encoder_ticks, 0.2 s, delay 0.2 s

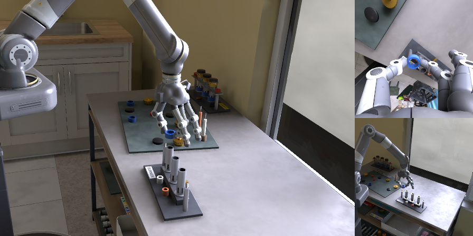R joints -2 40 -49 113 28 52 -10, 456 -318 157, 2 -4 -100, 25 -97 4, 31, tips 0 -29 176, 30 94 176, 0 25 178, -30 94 176. Torso joints 816. Base. Camera -284 -1272 759, 57 71 -42, 80 -60 6
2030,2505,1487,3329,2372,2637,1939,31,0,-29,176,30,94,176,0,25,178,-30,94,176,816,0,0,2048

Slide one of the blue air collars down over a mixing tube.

2177,2507,1497,3256,2317,2692,1819,16,0,-21,174,30,94,176,0,12,174,-30,94,176,816,0,0,2048
